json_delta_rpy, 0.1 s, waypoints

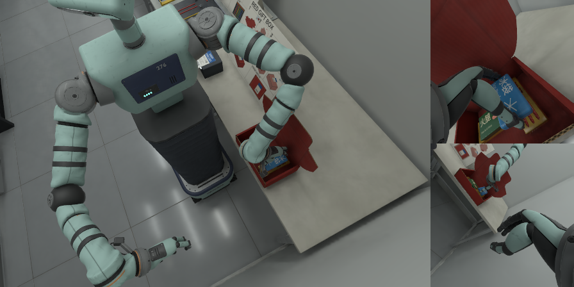R 551 -179 1131, 18 17 -97, 0 99 17, 26, tips 13 20 104, 17 59 106, 3 59 105. L 423 267 929, 6 1 -100, -3 -100 -1, 81, tips 12 16 101, 18 -93 103, 3 -92 104. Base. Camera 624 -7 1859, -39 10 -92, 48 87 -11

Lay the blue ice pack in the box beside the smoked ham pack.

{"right": {"position": {"x": 0.1, "y": 0.0, "z": 0.0}, "rotation": {"roll": 0.1, "pitch": -0.2, "yaw": 0.4}, "grip": 0.33, "thumb": {"thumb_x": 0.1, "thumb_y": 0.2, "thumb_z": 0.3}, "index": {"index_x": 0.0, "index_y": -0.2, "index_z": -0.5}, "middle": {"middle_x": 0.0, "middle_y": -0.5, "middle_z": 0.5}}, "left": {"position": {"x": 0.0, "y": 1.2, "z": -29.5}, "rotation": {"roll": -0.3, "pitch": -0.6, "yaw": -0.8}, "thumb": {"thumb_x": -0.9, "thumb_y": -11.3, "thumb_z": 2.5}, "index": {"index_x": -0.6, "index_y": 9.9, "index_z": 3.1}, "middle": {"middle_x": 0.5, "middle_y": 9.7, "middle_z": 1.1}}, "base": {"forward": 0.1, "left": 0.4, "turn_left": 0.0}}
